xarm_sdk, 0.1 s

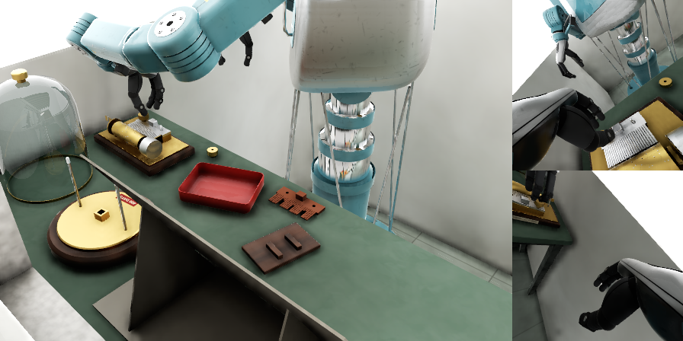R 323 -89 94, 0 0 -100, 100 0 0, 55, tips 15 12 124, 21 82 126, 4 82 125. L 453 202 89, 0 1 -100, 39 92 0, 21, tips 24 -29 124, 24 -67 125, 5 -63 125. Base. Camera -24 1140 617, 19 -80 -57, -98 -22 -1
right.set_servo_cartesian([323.2, -89.2, 94.4, -179.9, 0.0, 90.0])
right.set_gripper_position(485)
right.move_thumb(15.2, 12.1, 124.2)
right.move_index(21.1, 81.8, 125.6)
right.move_middle(4.2, 82.0, 125.4)
left.set_servo_cartesian([453.1, 202.1, 89.4, 179.7, -0.2, 157.1])
left.set_gripper_position(187)
left.move_thumb(24.1, -28.9, 123.6)
left.move_index(23.8, -67.4, 125.2)
left.move_middle(4.6, -62.7, 124.6)
base.move(0.0, 0.0, 0.0)

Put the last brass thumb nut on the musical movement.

right.set_servo_cartesian([322.7, -89.0, 94.7, -180.0, 0.0, 90.0])
right.set_gripper_position(489)
right.move_thumb(15.3, 11.4, 124.4)
right.move_index(21.1, 82.6, 125.7)
right.move_middle(4.2, 82.2, 125.4)
left.set_servo_cartesian([411.0, 214.7, 92.0, 179.6, -0.2, 180.6])
left.set_gripper_position(286)
left.move_thumb(16.8, -22.7, 123.7)
left.move_index(23.8, -71.4, 125.2)
left.move_middle(5.6, -70.3, 124.6)
